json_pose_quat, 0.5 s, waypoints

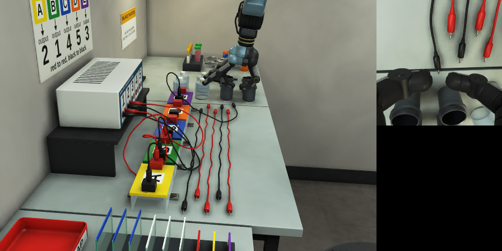R 672 -163 92, 14 -6 -99, 94 33 11, 15, tips 0 -20 158, 30 125 157, 0 18 160, -30 125 157. Base. Camera 214 1235 550, 39 -83 -39, -90 -44 2
{"arm": {"position": [0.672, -0.163, 0.092], "rotation": [0.073, 0.577, 0.814, 0.017], "gripper": 0.015, "thumb": [0.000, -0.020, 0.158], "index": [0.030, 0.125, 0.157], "middle": [0.000, 0.018, 0.160], "ring": [-0.030, 0.125, 0.157]}, "base": [0.000, 0.000, 0.000]}

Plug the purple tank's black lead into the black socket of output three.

{"arm": {"position": [0.677, -0.171, 0.003], "rotation": [0.069, 0.503, 0.862, 0.012], "middle": [0.000, 0.019, 0.160]}}
